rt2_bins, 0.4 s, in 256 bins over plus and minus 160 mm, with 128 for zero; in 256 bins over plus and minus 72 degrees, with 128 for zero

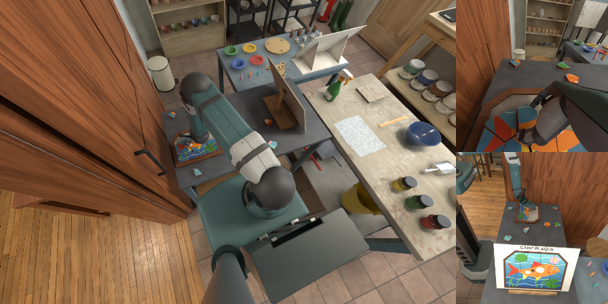R 574 159 35, 8 52 -85, 86 -46 -20, 32, tips 14 14 124, 15 77 125, 6 44 68. Base. Camera -3 149 966, 40 -17 -90, -40 -92 0

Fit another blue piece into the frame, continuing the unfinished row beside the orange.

0 127 128 127 128 127 129 211 128 128 128 128 128 128 128 128 128 128 128 128
